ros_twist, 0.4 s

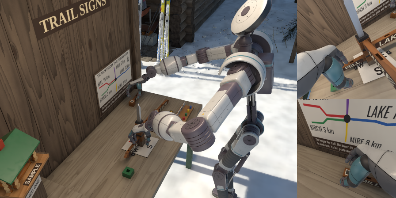R 867 -99 101, -4 48 -88, 100 8 0, 61, tips 21 17 153, 30 99 155, 6 99 155. L 529 420 154, 1 0 -100, -100 -9 -1, 63, tips 22 -16 153, 30 -99 155, 6 -99 155. Base. Camera -112 1559 1347, 38 -74 -56, -90 -43 -3

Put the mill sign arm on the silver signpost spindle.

right_twist: {linear: {x: 0.050, y: -0.063, z: -0.063}, angular: {x: -0.01, y: 0.00, z: 0.01}}
right_gripper: {position: 0.062}
right_thumb: {thumb_x: 0.000, thumb_y: 0.000, thumb_z: 0.000}
right_index: {index_x: 0.000, index_y: 0.000, index_z: 0.000}
right_middle: {middle_x: 0.000, middle_y: 0.000, middle_z: 0.000}
left_twist: {linear: {x: 0.000, y: 0.000, z: 0.000}, angular: {x: 0.00, y: 0.00, z: 0.00}}
left_gripper: {position: 0.062}
left_thumb: {thumb_x: 0.000, thumb_y: 0.000, thumb_z: 0.000}
left_index: {index_x: 0.000, index_y: 0.000, index_z: 0.000}
left_middle: {middle_x: 0.000, middle_y: 0.000, middle_z: 0.000}
cmd_vel: {linear: {x: 0.000, y: 0.000}, angular: {z: 0.000}}
